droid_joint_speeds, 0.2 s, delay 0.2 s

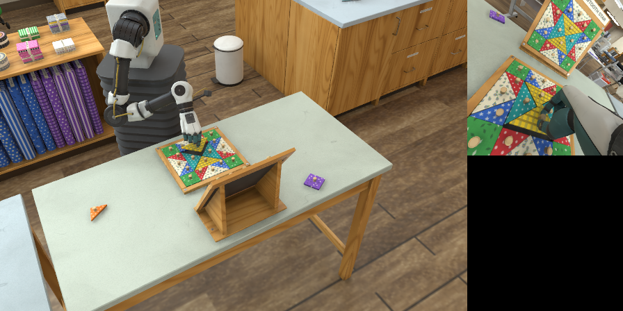R joints -17 24 132 -13 -101 69, 295 -382 63, 0 0 -100, 46 -89 0, 2, tips 15 34 124, 16 58 126, 6 44 66, -10 41 59, -22 40 53. Torso joints 403. Base. Camera 648 -1643 1182, -12 73 -68, 99 14 -2

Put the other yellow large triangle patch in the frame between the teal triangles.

[0.00, 0.01, -0.01, 0.01, 0.01, 0.01, 1.00, 0.000, 0.000, 0.000, 0.000, 0.000, 0.000, 0.000, 0.000, 0.000, 0.000, 0.000, 0.000, 0.000, 0.000, 0.000, 0.000, 0.000, 0.000, 0.00]
